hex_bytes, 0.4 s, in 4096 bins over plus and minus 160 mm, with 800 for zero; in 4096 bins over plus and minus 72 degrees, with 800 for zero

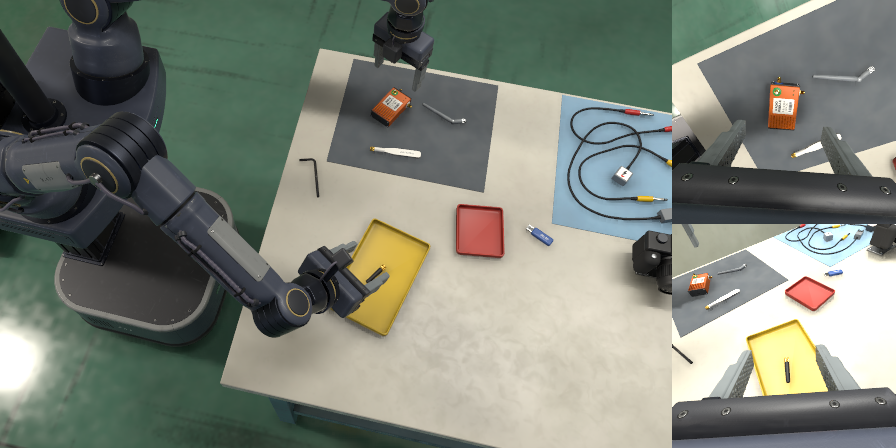R 66 1000 388, 60 58 56, 68 0 -73, 70. L 141 1007 812, 0 100 0, 78 -1 -63, 85. Camera 1133, 1 91 42, 100 -1 0

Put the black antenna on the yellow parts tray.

done
